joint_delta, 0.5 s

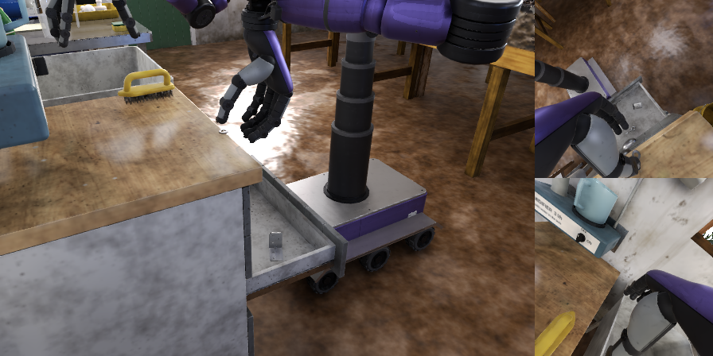R joints 67 5 -35 87 19 -105 36, 911 -97 1041, 0 0 -100, 100 0 0, 168, tips 26 -18 216, 37 182 218, 7 183 219, -22 184 213, -49 181 180. L joints 77 53 -74 120 79 -94 -115, 674 348 878, 64 -2 -77, 77 1 64, 76, tips 27 -27 218, 36 -128 219, 7 -129 219, -22 -130 213, -48 -133 191. Torso joints 417. Camera 1085 1249 1312, -41 -76 -51, -88 48 0

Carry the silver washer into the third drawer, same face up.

R502500501500501499500500 L491538506528489568499491t500500500i500510500m500510500r500510500l500510500 T498
